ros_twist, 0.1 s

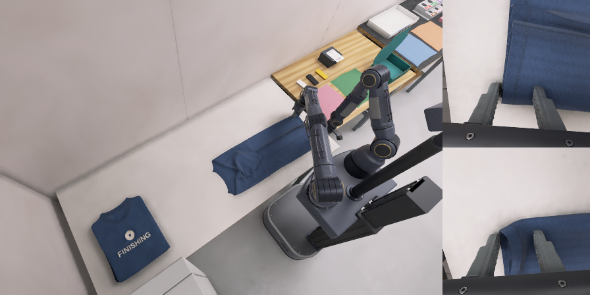R 324 -176 17, 0 9 -100, 1 100 9, 43. L 544 -186 16, 0 9 -100, 1 100 9, 42. Base. Camera 72 816 1355, 36 -30 -88, -57 -82 4

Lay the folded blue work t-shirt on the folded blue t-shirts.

right_twist: {linear: {x: -0.003, y: -0.002, z: -0.010}, angular: {x: 0.00, y: 0.00, z: 0.00}}
right_gripper: {position: 0.043}
left_twist: {linear: {x: -0.002, y: 0.002, z: -0.014}, angular: {x: 0.00, y: 0.00, z: 0.00}}
left_gripper: {position: 0.042}
cmd_vel: {linear: {x: 0.000, y: 0.000}, angular: {z: 0.00}}
